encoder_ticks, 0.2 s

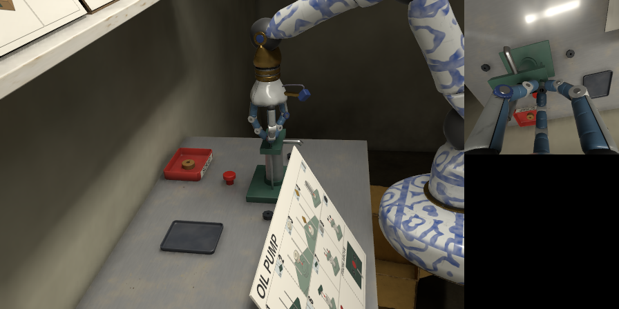R joints -14 20 -15 99 6 62 -60, 508 17 181, 0 1 -100, 54 84 1, 13, tips 0 -14 146, 12 7 146, -13 7 146. Torso joints 506. Base. Camera 116 1060 721, 38 -80 -47, -92 -40 -8
1890,2272,1880,3174,2116,2753,1365,13,0,-14,146,12,7,146,-13,7,146,506,0,0,2048

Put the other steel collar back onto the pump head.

1891,2280,1882,3185,2118,2734,1363,0,0,-8,143,2,3,141,-3,2,141,506,0,0,2048
